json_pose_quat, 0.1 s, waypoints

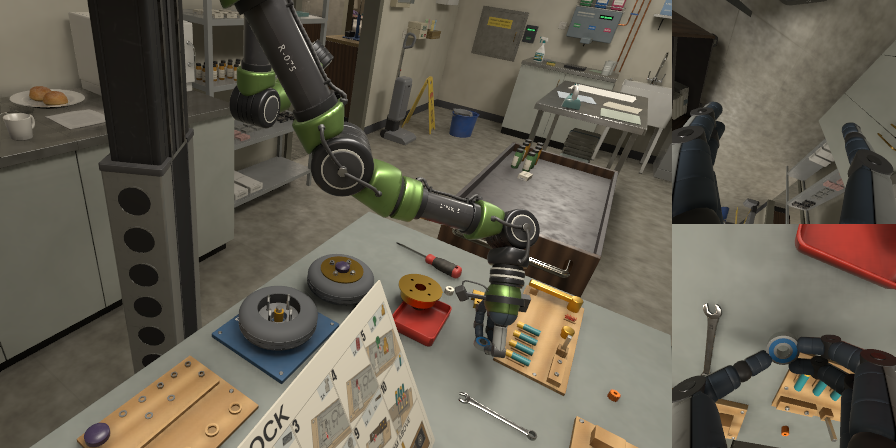R 596 -305 53, 3 -1 -100, 17 99 0, 19, tips 0 -20 128, 12 20 131, -12 11 130. L 167 550 194, 4 13 -99, -98 17 -1, 126, tips 0 75 145, 12 -74 147, -12 -74 147. Base. Camera 207 -900 648, 9 86 -50, 99 -4 12
{"right": {"position": [0.596, -0.305, 0.053], "rotation": [0.016, 0.085, 0.996, -0.001], "gripper": 0.019, "thumb": [0.000, -0.020, 0.128], "index": [0.012, 0.020, 0.131], "middle": [-0.012, 0.011, 0.130]}, "left": {"position": [0.167, 0.550, 0.194], "rotation": [0.057, -0.642, 0.764, 0.040], "gripper": 0.126, "thumb": [0.000, 0.075, 0.145], "index": [0.012, -0.074, 0.147], "middle": [-0.012, -0.074, 0.147]}, "base": [0.000, 0.000, 0.000]}

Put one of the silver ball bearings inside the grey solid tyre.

{"right": {"position": [0.596, -0.305, 0.091], "rotation": [0.015, 0.084, 0.996, -0.002], "gripper": 0.005, "thumb": [0.000, -0.015, 0.126], "index": [0.012, 0.014, 0.128], "middle": [-0.012, 0.008, 0.129]}, "left": {"position": [0.166, 0.550, 0.193], "rotation": [0.058, -0.639, 0.766, 0.041]}}
